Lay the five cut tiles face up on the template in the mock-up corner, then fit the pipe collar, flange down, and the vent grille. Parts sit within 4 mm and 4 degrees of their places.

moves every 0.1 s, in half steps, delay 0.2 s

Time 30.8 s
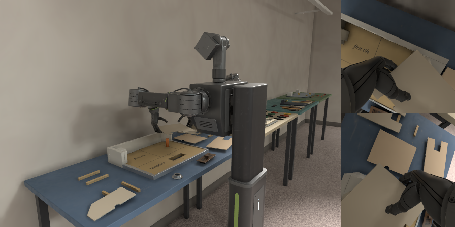C512 R518601654437570468563571531061t513503605i518576605m503576605r490577602l477578591e602532661 L485601638572560534554420528062t513498605i517423605m504423605r489424602l476421590e458543555

Ri500499500
hold
hold
R500498492500502500500 L497498494500502500500
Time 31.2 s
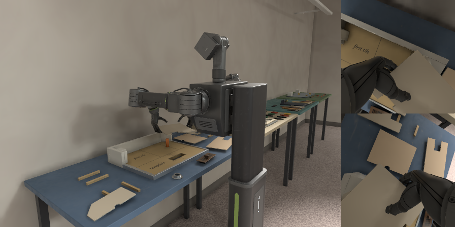C512 R518601654437570468563571531061t513503605i517577605m503576605r490577603l477578591e602532660 L485601638572560534554420528062t513498605i517424605m504423605r489423602l476421590e458543555

R494500467499512501500r500498499 L488500484500512500500r501501500e499498499
R486500439499524501500 L473500471500524500500e493490493
R476500404497540503500 L456502456500538500500e489480485
R467500377497550503500i500498500 L445502444499550501500e491474487
R461502361497556506500 L443504439499556501500i501501500e493470490
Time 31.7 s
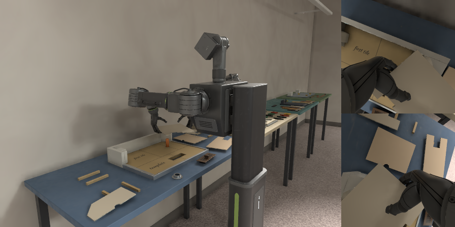C512 R517601651435570471564572527061t513503605i517577605m503576605r490577602l477578591e601532661 L483601637574560530555420525062t513498605i517424605m504423605r490423602l476421590e457542554

R460502354497558506500 L443502439497558500500e496474490
R457502354496560507500 L448502439497560500500e496482490
R454502351496560507500r499499501 L451502439499560501500i500501500r499500500e496484493
R450504353496560507500 L455504438499560501500e495490489
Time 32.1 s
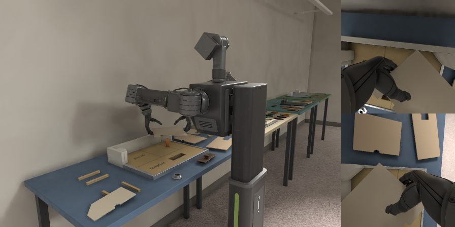C512 R511602634428568488568573511061t513503605i517576605m503576605r490577602l477578591e588529661 L476602629579561511560421511062t513498605i518424605m504423605r490423602l476421590e455538551

R445504351497560506500i501499501 L458502435499558501500e495484489
R441502352498558507500r500499500 L463502434499558501500r500501500e495482489
R440502354498558507500e322504398 L465502434499558501500i499501500e496478487
R438502355498558507500r501499500e334496379 L470504432499558501500e498478489
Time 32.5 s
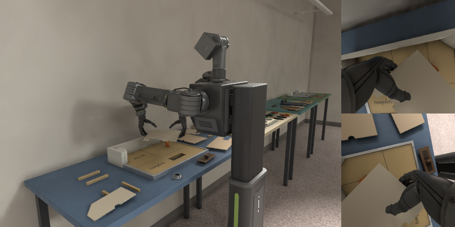C512 R502603610426566514564575485061t513503605i517576605m503576605r489577602l477578591e561527656 L467602617577561481560421490062t513498605i518424605m504423605r489423602l476421590e454535549

R438506361498558507500e354504368 L474506434499556501500e493482484
R445520376500550506500e384530384 L479522440500550503500
R455540402500540506500e414572408 L485540451500540503500i500501501
R471562437500526503500e451604453 L493562469499526501500r500502500
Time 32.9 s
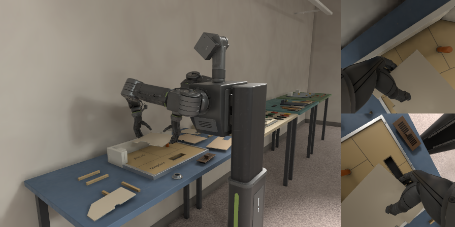C512 R492603588432563537553577466061t513503605i518576606m503576605r490577602l477578591e533527639 L461603606567561458554421472062t513498605i517424605m504423605r489423602l476421590e453531547

R485578470i499499499 L498578486
R495578491e499618499 L502578496
R500568500e510602507 L504568499
R503546500e514578512 L504544499
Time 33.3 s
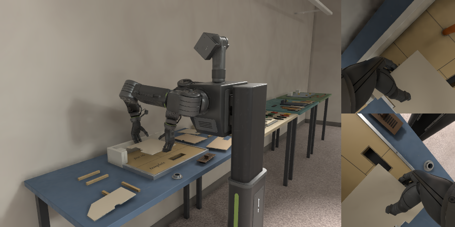C512 R486612575439562549545578457061t513503605i518576606m503576605r490577602l477578591e522540627 L458612599558561446549421463062t513498605i517424606m504423605r489423602l476421590e452535545

R504524499 Li501501500
Ri500500501 L503506497501500501500
hold
Lr500500501
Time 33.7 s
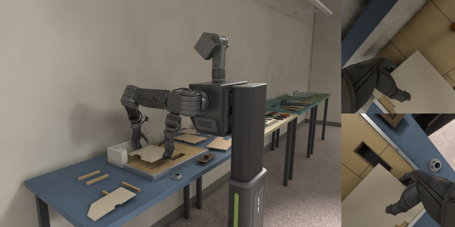C512 R486621575439562549545578457061t513503605i517576605m503576605r490577602l477578591e523553627 L458621599558561446549421463062t513498605i517424606m504423605r489424602l476421590e452540547

Ri500499500 L503498500i500501500
Li500501499
Lr500501500
R503498500 L506498503
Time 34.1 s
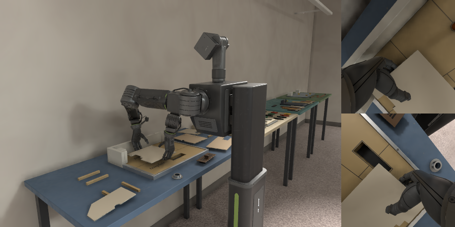C512 R486621575439562549545578457061t513503605i518577606m503576605r490577602l477578591e523554627 L458621599558561446549421463062t513498605i518424606m504423605r489423603l476421590e452540547

Rr499499499 Li499500500r500501499
hold
hold
hold
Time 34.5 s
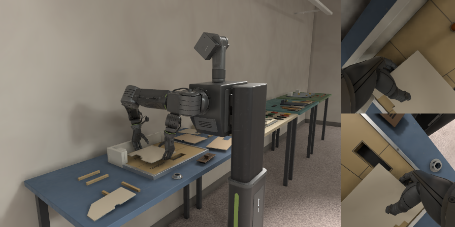C512 R486621575439562549545578457061t513503605i518577605m503576605r489577602l477578591e523554627 L458621600558561446549421463062t513498605i518424605m504423605r489423602l476421590e452540547

hold
R501510501r501500501e508518509 L500510500501498501500
R500522503497498497500e510526507 L496522501504498504500
R504526502492496491500e510516510 L493526504508500509500i500501501r501501500
R507522496488494484500i500499499e505506506 L490522507515502516500
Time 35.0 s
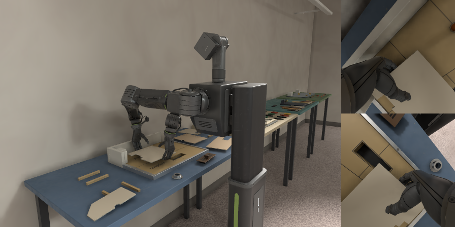C512 R486621575439562549545578457061t513503605i518577605m503576605r489577602l477578591e523554628 L458621600558562446549421463062t513498605i517424605m504423605r489423602l476421590e453540547

R513514491482496478500e501488504 L491512508521502519500e491494484
R515508486484496477500e497480503 L490506510522502521500r500501500e485496478
R512502489486498483500e498478504 L493502507516502515500
R507500493i500501501 Li501499500
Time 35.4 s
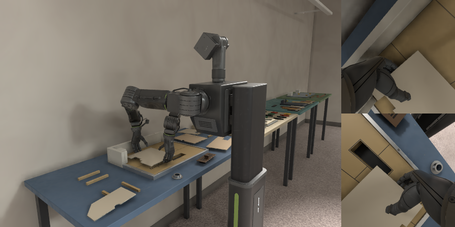C512 R487625575442569544551573454061t513503605i518576605m503576605r490577602l477578591e524556628 L457626601553568450554427458062t513498605i517424606m504423605r490423602l476421590e452541547

Lr499500500
hold
Li500498499
Lr500499500
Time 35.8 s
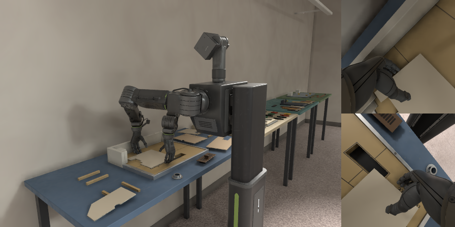C512 R488626573447575540557566450061t513503605i518577605m503576605r490577602l477578591e524553629 L455626602548575455558434452061t513498605i518425606m504423605r490424602l476421590e451540544

Li500497499
R503500500
R504500502 L500500497
R506502503
hold
R501500501
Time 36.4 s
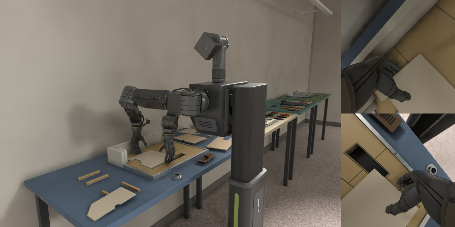C512 R488626573447575539557566450061t513503605i518577606m503576605r490577602l477578591e524553629 L455626602548575455558434452062t513498605i518424605m504423605r489423602l476421590e451540544

Li499497500
hold
hold
L501474499
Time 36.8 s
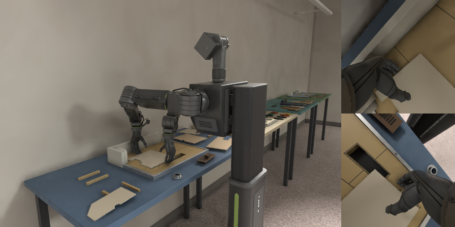C512 R488626574447575539557566450061t513503605i517576606m503576605r490577602l477578591e524553629 L455626602548575455558434452062t513498605i518424605m504423605r489423602l476421590e450540544

R501500499501502499500 L501446499
R496498498509510497500e493514487 L503414500i500499500
R489496500514516495500e489524477 L500398497i500501500
R479496506516518496500i500501499e492534477 L491396487
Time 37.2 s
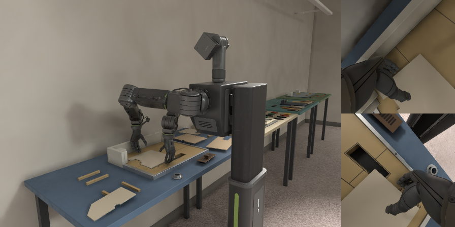C512 R488626574448576540557565450061t513503605i517576606m503576605r490577602l477578591e524553629 L455622602548575455558434452063t513498605i517422605m504423605r489423602l476421590e450539543

R473498517513514496500 L477406475i500502500
R467498526 L455432457499500501500
R464500531 L441458446
R462500536i500500501 L438478446
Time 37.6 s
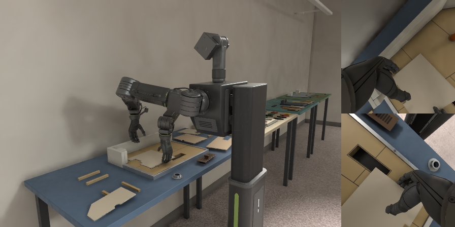C512 R485626575454573550554568450061t513503605i518577605m503577605r490577602l477578591e523557626 L453606600548575455558434452062t513498605i517423605m504423605r489423602l476421590e449529538

R461500537 L448488453
R462498536 L467492468
R464498534 L485496484
R471498527m500500501
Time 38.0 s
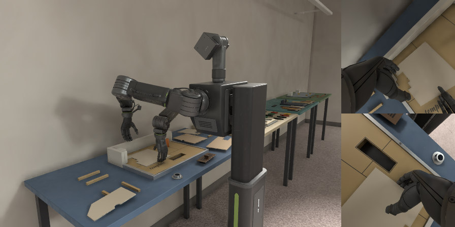C512 R478626581455573551554568450062t513503605i518577606m503576605r490577602l477578591e523557626 L443602592548575455558434452062t513498605i517424605m504423605r489423602l476421590e446527530

R478500523
R484500518
R487500515
R491500511
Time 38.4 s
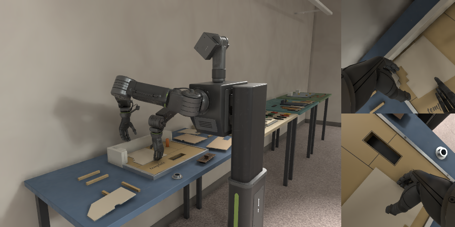C512 R474626585455573551554568450062t513503605i518577606m503577605r490577602l477578591e523557627 L442602590548575455558434452062t513498605i517424605m504423605r489423602l476421590e446527528

R497500506
R507498496
R516492488
R517474486
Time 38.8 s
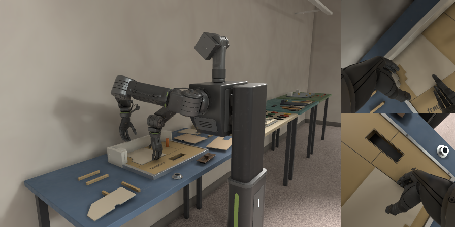C512 R472626586455573551554568450062t513503605i518577606m504577606r490577602l477578591e523557627 L442602590548575455558434452062t513498605i517424605m504423605r489423602l476421590e446527528

R513456493500496500500e497466506
R508454509500484500500e502446517
R503462524501470501500e506436521 Le503498506
R500476535500458503500e512432524 Le503496506
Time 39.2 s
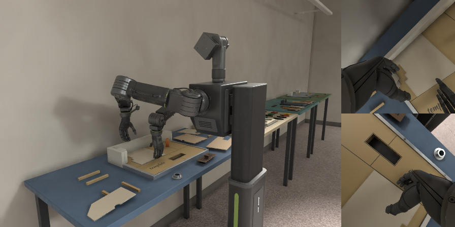C512 R474622585454573550554568451061t513503605i518577606m503577606r490577602l477578591e523555627 L441602590548575455558434452062t513498605i517424605m504423605r489423602l476421590e446527528

R499486540500452503500e515432525 Le501498507
R500492541499450501500e518448525
R500494541500450500500
R499494542501450501500
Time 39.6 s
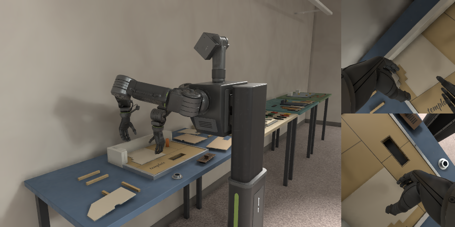C512 R473618590443572539563569464061t513503605i518577606m503577606r490577602l477578591e525544631 L441602590548575455558434452062t513498605i517424605m504423605r489423602l476421590e446527529

R499494542500450503500e533498538
R499494542500450503500e535508541
R500496541500450503500e537506539
R500496541500450503500
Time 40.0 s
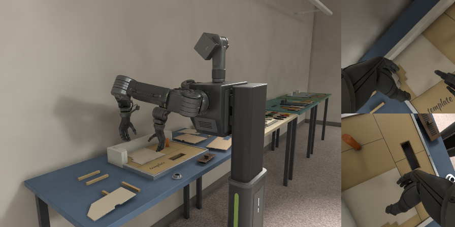C512 R472617596434572521570569483061t513503605i518577606m503577606r490577602l477578591e529540636 L441602590548575455558434452062t513498605i517424605m504423605r489423602l476421590e446527528

R500502538501450501500
R500500535500448503500
R502502534501448501500
R502504534500450503500
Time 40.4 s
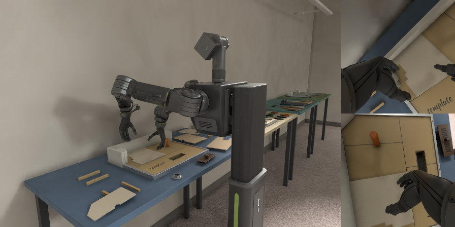C512 R472617602430571502571570503061t513503605i518577606m503577606r490577602l477578591e535540642 L442602590548575455558434452062t513498605i517424605m504423605r489423602l476421590e446527528

R503506533500450503500
R503506533500450503500
R503506533500450503500
R502506531501450501500
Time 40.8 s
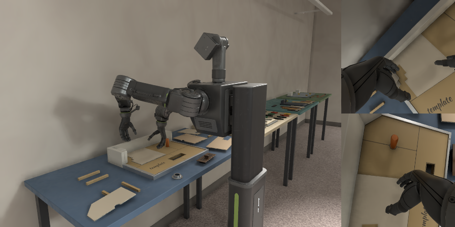C512 R472618607431570482567571523061t513503605i518577606m503577606r490577602l477578591e540541646 L442602590548575455558434452062t513498605i517424605m504423605r489423602l476421590e446527528

R503506530501450501500
R502506528501450501500
R502510526501452501500
R497516517503464500500
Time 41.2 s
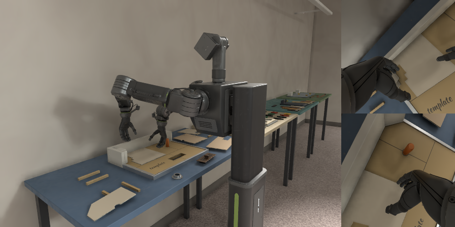C512 R472619611438570464557571540061t513503605i518577606m503577606r490577602l477578591e544542650 L442602590548575455558434452062t513498605i517424605m504423605r489423602l476421590e446527528

R496526507503476497500
R493532496504488496500
R492534488506496495500
R485524484
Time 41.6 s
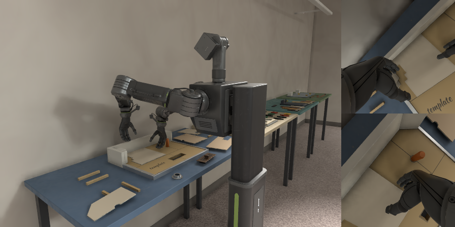C512 R472622613447571453549571551061t513503605i518577606m503577606r490577602l477578591e545544651 L442602590548575455558434452062t513498605i517424605m504423605r489423602l476421590e446527528

R481512480e465504475
R474504475e468502475
R470500474
R466500472m500499500
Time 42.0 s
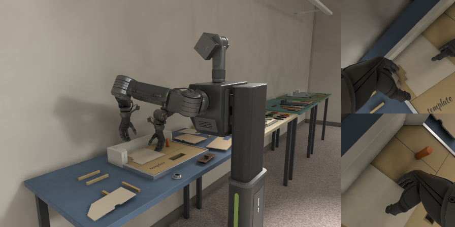C512 R469626611449573454550568554062t513503605i518577606m503577606r490577602l477578591e541546648 L442602590548575455558434452062t513498605i517424605m504423605r489423602l476421590e446527528

R466500472m500499500
R468498475m500499500
R474498478m500499499
R481498485
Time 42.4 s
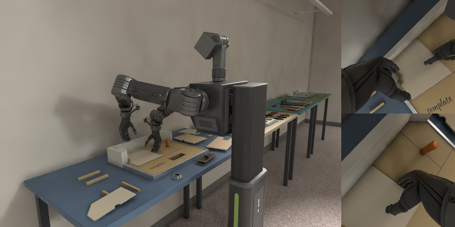C512 R464626608449573455550568554062t513503605i517577606m503577606r490577602l477578591e536547643 L442602590548575455558434452062t513498605i517424605m504423605r489423602l476421590e446526529

R486500488
R492500491
hold
R503496503m501498501
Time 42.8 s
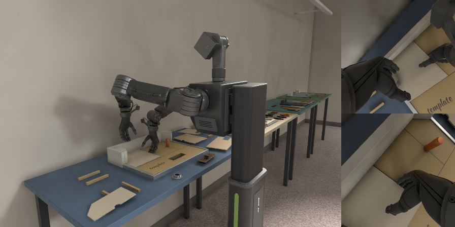C512 R460626605449573455550568554062t513503605i517577606m503577604r490577602l477578591e533548640 L442602590548575455558434452062t513498605i517424605m504423605r489423602l476421590e446526529

R511492512m501497501
R518476519496500504500i500499500
R523460522493500507500
R523452522491500508500m500501500
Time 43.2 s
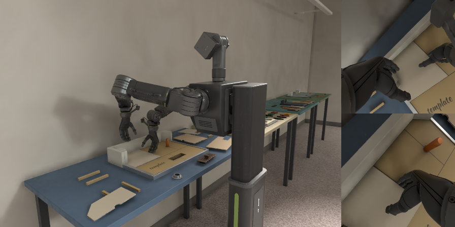C512 R460625605449573455550568554061t513503605i518577606m504576605r490577602l477578591e533547640 L441602590548575455558434452062t513498605i517424605m504423605r489423602l476421590e446526529

R519452518493500507500
R512466510494500505500
hold
hold
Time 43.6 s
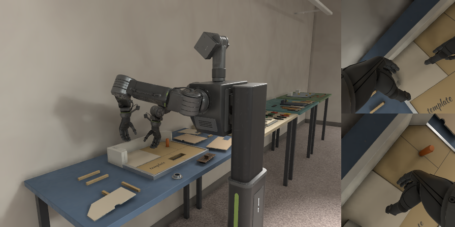C512 R463618609446569452547572551061t513503605i517576606m504576605r490577602l477578591e539544646 L442602590548575455558434452062t513498605i517424605m504423605r489423602l476421590e446526529

hold
hold
R503478500
R503458500
R503446500
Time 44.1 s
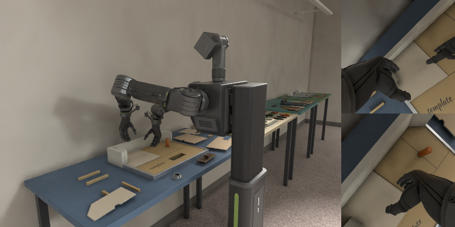C512 R464617609445568451546573550061t513503605i517576606m504576605r490577602l477578591e540543647 L442602590548575455558434452062t513498605i517424605m504423605r489423602l476421590e446526529

R501450499
R501464499
hold
hold
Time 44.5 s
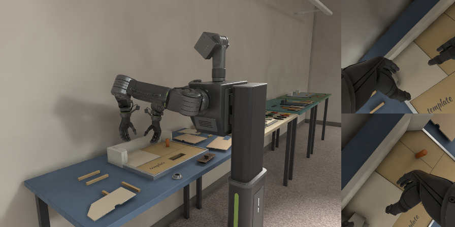C512 R464610609445568451546573550061t513503605i517576606m504576605r490577602l477578591e541540648 L442602590548575455558434452062t513498605i517424605m504423605r489423602l476421590e446526529

hold
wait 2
L506496500
L511490503501496501500
L521482508503492503500
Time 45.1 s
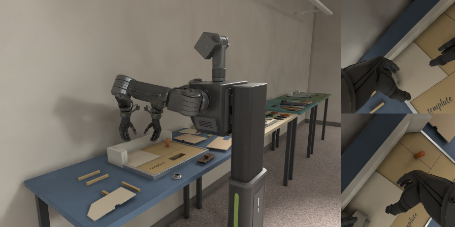C512 R464608609445568451546573550061t513503605i517576606m504576605r490577602l477578591e542538648 L442602590548575455558434452062t513498605i517424605m504423605r489423602l476421590e446526529

L532472514504486504500e510474505
L546462517504480507500e515460508
L559454519505472509500e521446508
L573446517507466510500e525434506
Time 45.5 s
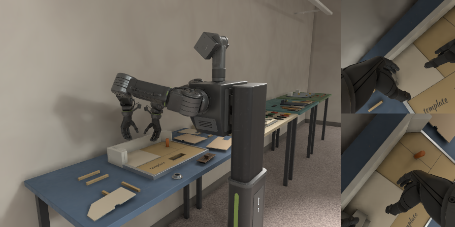C512 R464608609445568451546573550061t513503605i517576606m504576605r490577602l477578591e542539648 L445600592549577458562436454062t513498605i517424605m504423605r489423602l476421590e446525528

L583444510507460510500e531424504
L598444496505454511500e540414501
L615448474501450510500e551406499
L638464445491446508500e559404499
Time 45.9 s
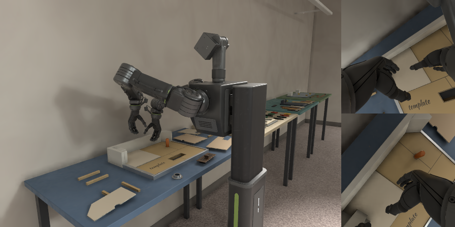C512 R464608609445568451546573550061t513503605i517576606m504576605r490577602l477578591e542539648 L456592595551581470573441465062t513498605i517424605m504423605r489423602l476421590e450514529

L657492419477442508500e560422518
L658526417467438509500e549460547
L642552441464434514500e530508579
L619564481472430520500e517546600
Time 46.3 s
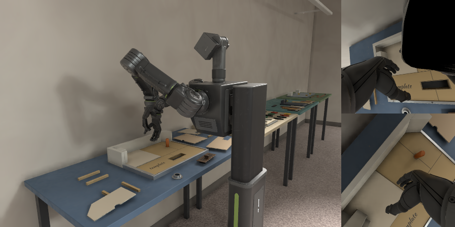C512 R464608609445568451546573550061t513503605i517576606m504576605r490577602l477578591e542539648 L478587587554583482583444491062t513498605i517424605m504423605r489423602l476421590e459499529

L600566519485426525500e511570605
L586560542499420528500e511580599
L577552553510414531500e514580588
L569540559520406533500e517576577
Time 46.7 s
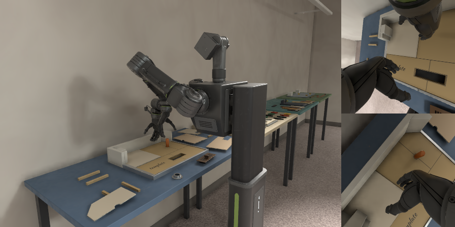C512 R464608609445568451546573550061t513503605i517576606m504576605r490577602l477578591e542539648 L497597585550586491584455531062t513498605i517424605m504423605r489423602l476421590e463502542

L560530559529402533500e522566567
L550520557534398531500e521558554
L542512551539396530500e521548546
L534504545542396524500e521540537
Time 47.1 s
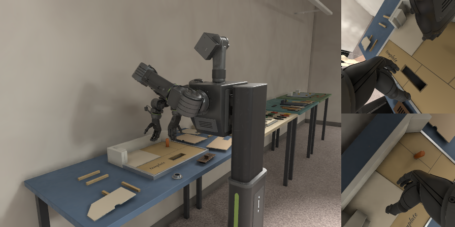C512 R464608609445568451546573550061t513503605i517576606m504576605r490577602l477578591e542539648 L507604595530593521566464566062t513498605i517424605m504423605r489423602l476421590e466514556

L527496541545396521500e522532532
L523492536545398518500e520528528
L522490532545400513500e520524525
L522490526544404509500e518522522
